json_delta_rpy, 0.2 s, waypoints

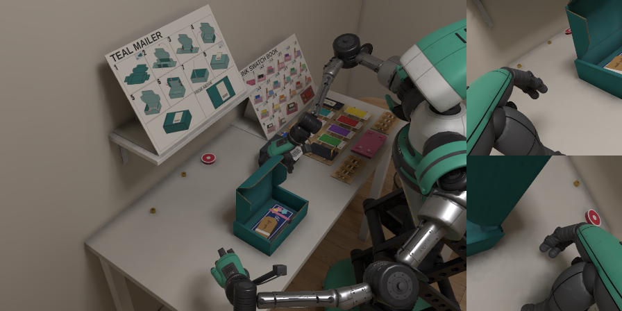R 461 -158 61, -4 -1 -100, 100 3 -4, 72, tips 15 3 124, 24 90 125, 6 91 125, -10 40 66, -22 39 59. L 571 318 123, -11 -42 -90, -56 78 -29, 85, tips 15 3 124, 24 -97 125, 7 -97 125, -10 -40 66, -22 -39 59. Base. Camera 525 1010 1112, 6 -76 -64, -100 -7 -1

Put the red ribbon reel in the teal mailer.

{"right": {"position": {"x": 51.1, "y": -21.0, "z": -2.9}, "rotation": {"roll": 0.5, "pitch": -0.4, "yaw": -0.3}, "thumb": {"thumb_x": 0.1, "thumb_y": -0.5, "thumb_z": -0.1}, "index": {"index_x": 0.0, "index_y": 0.2, "index_z": 0.0}, "middle": {"middle_x": 0.0, "middle_y": -0.1, "middle_z": 0.0}, "ring": {"ring_x": 0.0, "ring_y": 0.0, "ring_z": -0.7}, "little": {"little_x": 0.2, "little_y": 0.0, "little_z": 0.0}}, "left": {"position": {"x": 0.2, "y": 0.2, "z": -0.6}, "rotation": {"roll": 0.0, "pitch": 0.1, "yaw": 0.0}, "index": {"index_x": 0.0, "index_y": -0.3, "index_z": 0.0}, "middle": {"middle_x": 0.0, "middle_y": -0.4, "middle_z": 0.0}, "ring": {"ring_x": -0.1, "ring_y": 0.1, "ring_z": -0.4}, "little": {"little_x": 0.2, "little_y": 0.0, "little_z": 0.1}}, "base": {"forward": 0.0, "left": 0.1, "turn_left": 0.0}}
